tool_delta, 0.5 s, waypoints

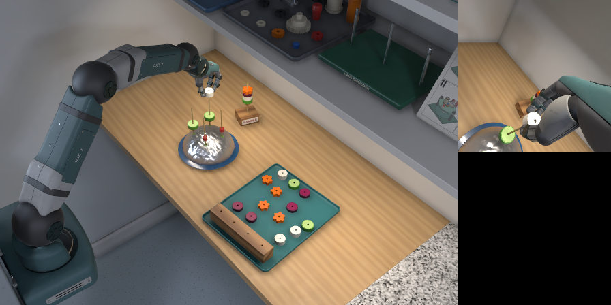R -76 1097 1413, -4 100 5, 61 -2 79, 22, tips 15 28 124, 21 62 125, 4 67 125. Camera 1316, 0 70 72, 100 1 0

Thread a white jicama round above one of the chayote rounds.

R499499537500500500485t500504499i500498499m500497499
